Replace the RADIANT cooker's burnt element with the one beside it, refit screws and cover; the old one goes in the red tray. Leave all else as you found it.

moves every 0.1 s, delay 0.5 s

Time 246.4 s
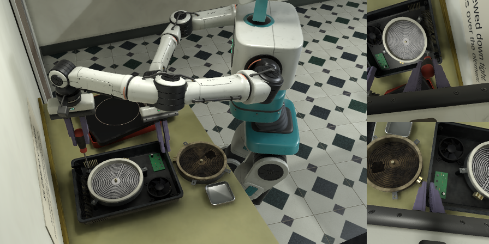C543 R486748479515587453405500469008e500672580 L420712456499600500400499499027e493647436

L500504500500553500500
L500504500500553500500
L500504500500552499500
L500504499501552499500
L500504499501552500500
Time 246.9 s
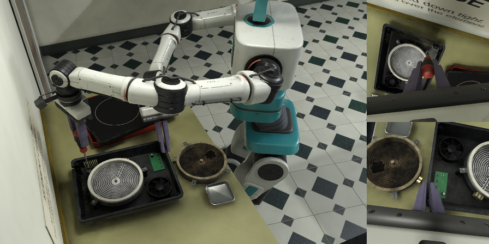C543 R486748479515587453405500469008e500672580 L420712455500600500443500582027e493649436

L500504500501552500500
L500504500500552500500e499500500
L500504500500553499500e501499501
L500504500500553499500
L500504500500552499500
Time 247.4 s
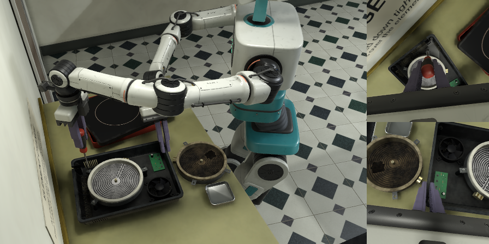C543 R486748479515587453405500469008e500672580 L420712455500600500538500593027e493650435

L500504500501552500500
L500504500501552500500
L500504500500553499500
L500504500500553499500
L500504500501552499500
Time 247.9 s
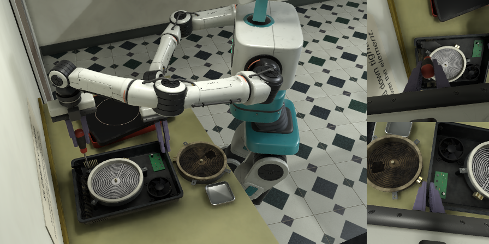C543 R486748479515587453405500469008e500672580 L420712455500600499598500520027e493650436

L500504500501552500500
L501504500500552500500
L500504500500549499500
L500504500500531499500
hold
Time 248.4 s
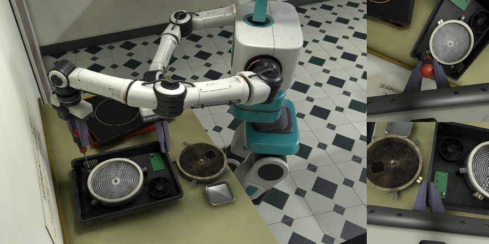C543 R486748479515587453405500469008e500672580 L420713455500600500571500429027e492651436

hold
hold
L500499499501494499500
L500496499501485499500
L501495500500469500500
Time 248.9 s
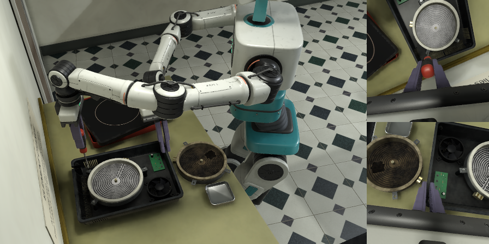C543 R486748479515587453405500469008e500672580 L420713455500600499503499400027e492652436

L501496500499454500500
L500499500500447500500e501495500
L500500500501445500500
L500500499500445500500
L500500500500445500500
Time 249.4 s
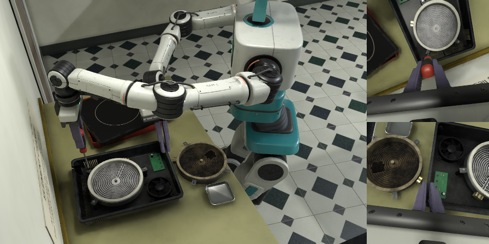C543 R486748479515587453405500469008e500672580 L420712455500600500519500402027e492651436

L500500501500445500500
L500499500500445500500
L500499500500445500500
L500500500500445500500
L500500500500445501500
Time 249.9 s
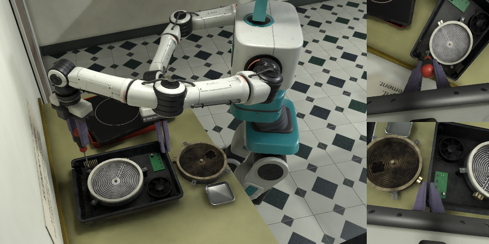C543 R486748479515587453405500469008e500672580 L420711455500600500593500464027e492650436

L500500500500445500500
L500499500500445500500e499495502
L500500500500445500500
L500500500500445500500
L500500500500445500500
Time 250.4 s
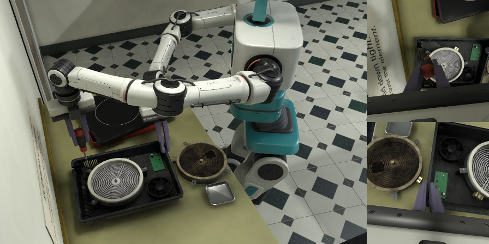C543 R486748479515587453405500469008e500672580 L420711455500600500578500563027e493650435

L500499501500445500500
L500499501500445500500
L500500500500445500500
L500500500500445500500
L500500500500445500500
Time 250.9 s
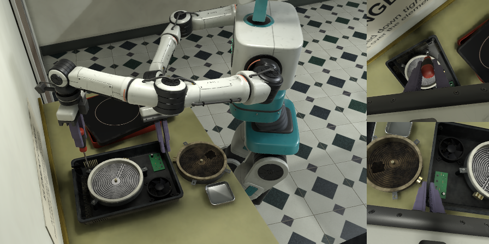C543 R486748479515587453405500469008e500672580 L420711455500600500484500599027e493648436

L500501499500449499500
L500505500500468499500e499499503
L500508500500490500500e500499500
L500505500500505500500
L500504500500515500500
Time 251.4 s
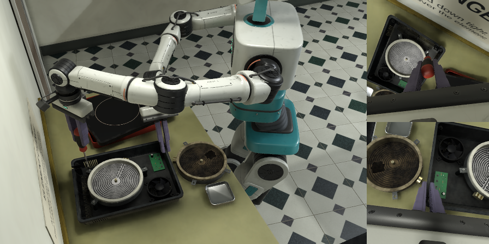C543 R486748479515587453405500469008e500672580 L420711456499600500407499536027e493648436

L500504500500532500500
L500504500500547500500
L500504500500554500500
L500504500500556500500
L500504499501556500500
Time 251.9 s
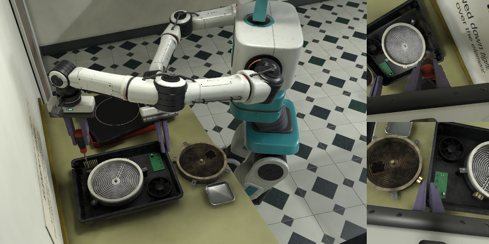C543 R486748479515587453405500469008e500672580 L420713455500600500400500505027e493647437

L500504499501556500500
L500504499500557500500
L500504500500557500500
L500504500500556500500
L500504499501556500500
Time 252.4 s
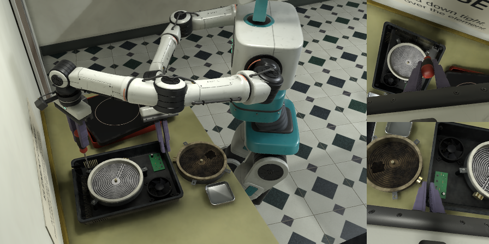C543 R486748479515587453405500469008e500672580 L420713456500600500441500581027e493649436

L500504499501556499500
L500504499501556499500
L500504500500556500500e500500499
L500504500500556500500
L500504500500556499500
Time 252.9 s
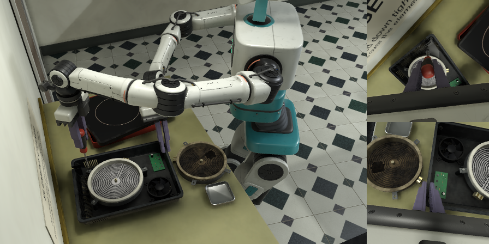C543 R486748479515587453405500469008e500672580 L420713455500600499541501591027e493650435

L499504500500556499500
L500504500501557499500
L500504499501557499500
L500504500500556500500
L500504500500556500500
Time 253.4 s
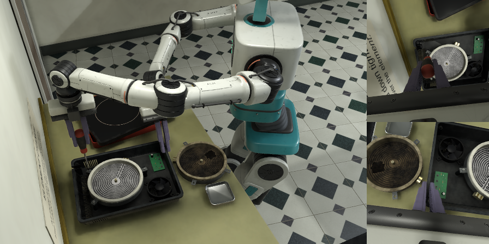C543 R486748479515587453405500469008e500672580 L420713455499600499599501511027e493650436

L500504500500556499500
L500504500500552499500
L500504500500533500500
L500504499500513500500
L500504499
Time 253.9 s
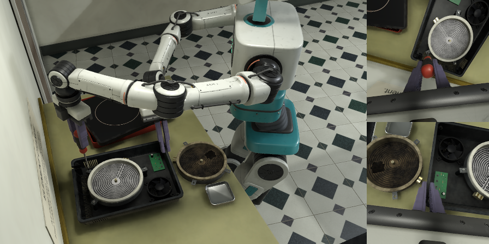C543 R486748479515587453405500469008e500672580 L420713455500600499559500419027e492652436

hold
L500503499500499500500
L500499499500494499500
L500496499500486499500
L500495499500470500500
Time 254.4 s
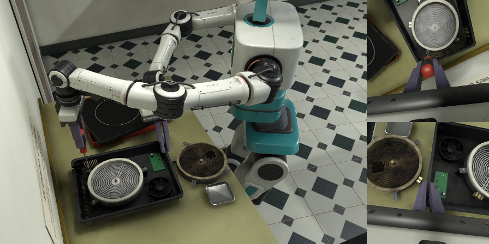C543 R486748479515587453405500469008e500672580 L420713455500600500502500400027e492652436

L501497500500454500500e501496500
L501499500500446500500
L500500500500445500500
L500500499500445500500
L500500500500445500500
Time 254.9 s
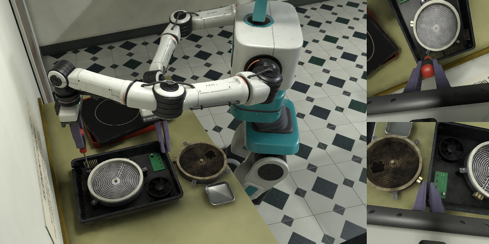C543 R486748479515587453405500469008e500672580 L420712455500600500519500402027e492652436

L500500500500445501500
L500499500500445501500
L500499500500445500500e502495500
L500500500500445500500
L500500500500445500500
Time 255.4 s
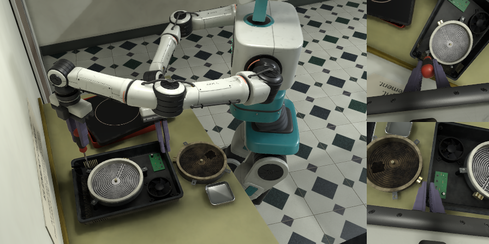C543 R486748479515587453405500469008e500672580 L420712455501600500593499464027e492651436

L501500500500445500500
L501500500500445500500
L501500501500445500500
L500500500500445500500
L500499500500445500500
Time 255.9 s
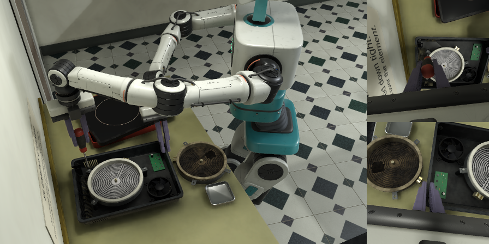C543 R486748479515587453405500469008e500672580 L420711455500600500578500563027e493649436

L500499501500445500500
L500500501500445500500
L499500500500445500500e500495502
L499500500500445500500
L499500500499445500500
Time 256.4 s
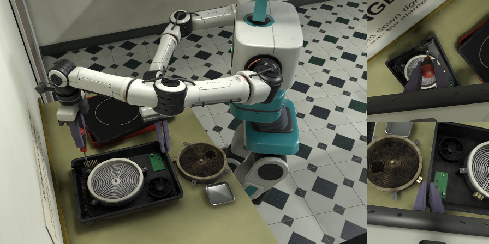C543 R486748479515587453405500469008e500672580 L420712455500600500484500599027e493649436

L500501500499449500500
L500504500500468500500
L500507500500490500500
L500506500500505500500
L500504500500515500500
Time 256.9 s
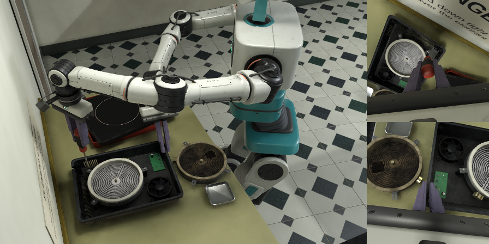C543 R486748479515587453405500469008e500672580 L420712456500600500407500536027e493647436

L500504499500531500500
L500504499500547500500
L500504499500555500500
L500504499500556500500
L500504499500556500500
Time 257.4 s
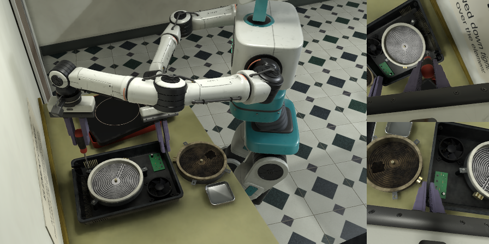C543 R486748479515587453405500469008e500672580 L420713456500600500400500505027e493648436

L500504499500556500500
L500504499500556499500
L500504499501556499500
L500504499501556500500
L500504499500556500500e500501499
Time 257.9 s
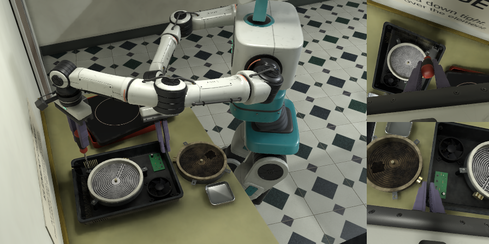C543 R486748479515587453405500469008e500672580 L420713455500600500441500581027e493649435

L500504500500556500500
L500504500500556499500
L500504499500557499500
L500504499501557499500
L500504499501556499500
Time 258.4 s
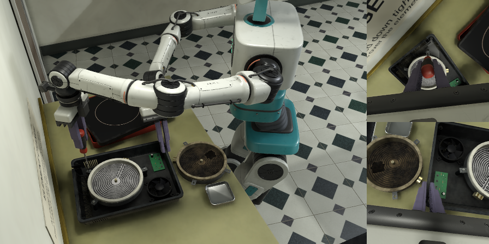C543 R486748479515587453405500469008e500672580 L420713455500600500541500591027e493650435

L500504500500556500500
L500504500500556500500
L500504500500556499500
L500504500500556499500
L500504500500556500500e500500499
